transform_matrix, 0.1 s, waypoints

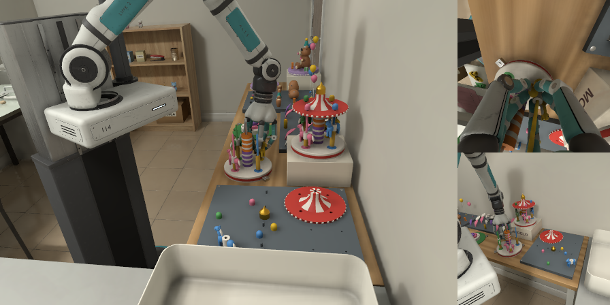R 370 354 49, -4 -21 -98, 96 -29 2, 28, tips 0 -23 147, 15 -5 147, 14 17 146, -13 17 147, -14 -4 147. Base. Camera 908 -453 533, -56 68 -46, 79 61 -7
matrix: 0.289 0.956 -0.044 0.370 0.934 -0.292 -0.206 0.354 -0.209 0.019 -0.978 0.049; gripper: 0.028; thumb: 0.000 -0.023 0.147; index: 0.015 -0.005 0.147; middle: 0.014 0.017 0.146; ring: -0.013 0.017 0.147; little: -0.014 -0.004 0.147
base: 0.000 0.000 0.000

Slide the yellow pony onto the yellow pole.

matrix: 0.290 0.956 -0.042 0.369 0.934 -0.292 -0.204 0.353 -0.208 0.020 -0.978 0.044; gripper: 0.032; thumb: 0.000 -0.025 0.147; index: 0.018 -0.006 0.147; middle: 0.016 0.020 0.146; ring: -0.015 0.020 0.147; little: -0.017 -0.006 0.147
